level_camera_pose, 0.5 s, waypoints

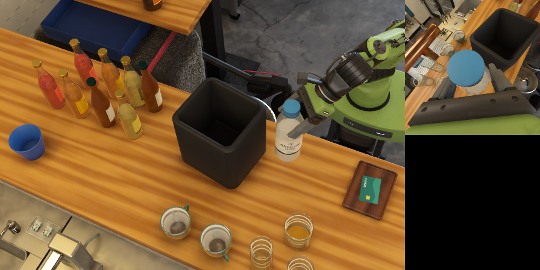R 109 1217 816, -69 71 -15, -22 -1 98, 72. Camera 1526, -8 84 54, 100 10 0
R527804454431571485478499598072

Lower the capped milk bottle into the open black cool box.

R521783461428567483477500597062
